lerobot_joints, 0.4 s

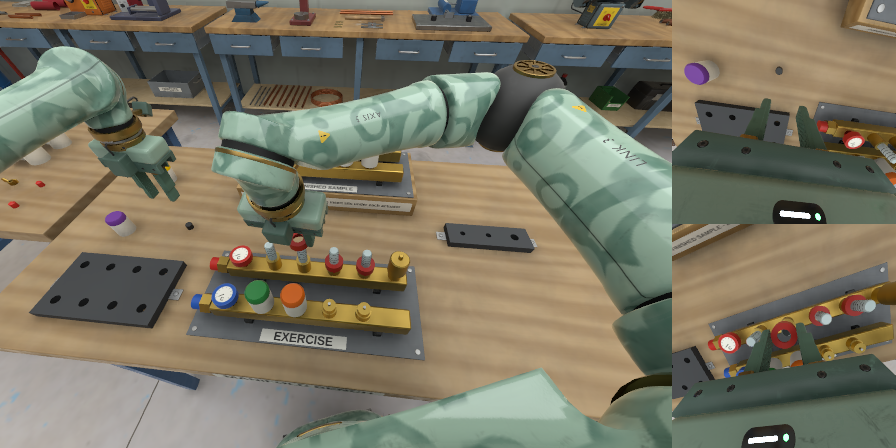R joints 99 13 -92 110 -140 118 82, 410 -17 1029, 22 -11 -97, -42 -91 0, 34. L joints 91 31 -79 67 122 -118 -128, 594 235 1024, 1 1 -100, -40 -92 -1, 37. Torso joints 349. Base. Head -14 50. Camera 137 -18 1381, 62 -15 -77, -24 -97 0
{"right_j1.pos": 98.9, "right_j2.pos": 13.3, "right_j3.pos": -91.8, "right_j4.pos": 110.3, "right_j5.pos": -139.7, "right_j6.pos": 117.6, "right_j7.pos": 81.8, "right_grip.pos": 31, "left_j1.pos": 91.3, "left_j2.pos": 30.8, "left_j3.pos": -79.5, "left_j4.pos": 67.3, "left_j5.pos": 121.7, "left_j6.pos": -117.7, "left_j7.pos": -128.3, "left_grip.pos": 33, "t1.pos": 348.6, "forward.pos": 0.0, "left.pos": 0.0, "turn_left.pos": 0.0, "pan.pos": -13.8, "tilt.pos": 49.9}

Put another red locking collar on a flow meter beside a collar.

{"right_j1.pos": 98.1, "right_j2.pos": 13.7, "right_j3.pos": -92.3, "right_j4.pos": 111.1, "right_j5.pos": -140.4, "right_j6.pos": 117.2, "right_j7.pos": 82.4, "right_grip.pos": 22, "left_j1.pos": 91.3, "left_j2.pos": 30.8, "left_j3.pos": -79.5, "left_j4.pos": 67.3, "left_j5.pos": 121.7, "left_j6.pos": -117.7, "left_j7.pos": -128.4, "left_grip.pos": 33, "t1.pos": 348.6, "forward.pos": 0.0, "left.pos": 0.0, "turn_left.pos": 0.0, "pan.pos": -13.7, "tilt.pos": 49.9}
